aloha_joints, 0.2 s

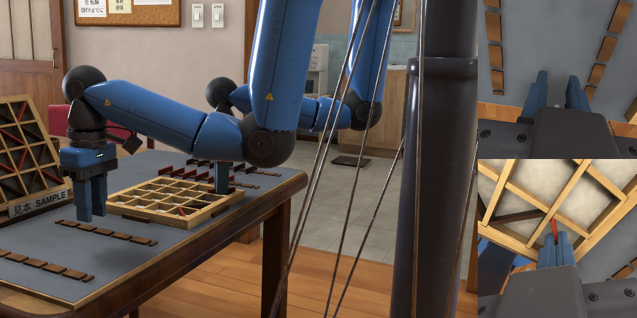R joints -29 -5 107 0 -103 -16, 364 -57 761, 0 0 -100, 71 -70 0, 4. L joints 17 0 109 0 -110 -16, 417 318 802, 0 0 -100, 1 -100 0, 26. Torso joints 652. Base. Camera -249 1004 1120, 46 -86 -23, -88 -47 1
[0.295, 0.008, 1.906, 0.000, -1.911, -0.288, 0.28, -0.509, -0.080, 1.870, 0.002, -1.791, -0.280, 0.04, 0.652, 0.000, 0.000, 0.000]

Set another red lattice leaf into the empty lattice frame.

[0.295, 0.008, 1.906, 0.000, -1.911, -0.288, 0.28, -0.510, -0.083, 1.849, 0.002, -1.766, -0.280, 0.00, 0.652, 0.000, 0.000, 0.000]
